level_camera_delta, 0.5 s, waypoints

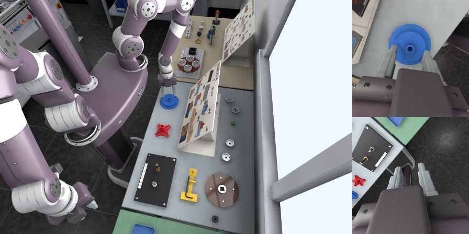R -280 612 83, 1 100 -1, -75 0 -66, 33. L -68 860 722, 3 98 -21, -99 0 -13, 52. Base. Camera 1737, -3 84 55, 100 3 0

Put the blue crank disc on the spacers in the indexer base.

R500499501 L498523498500524500490 B500500500
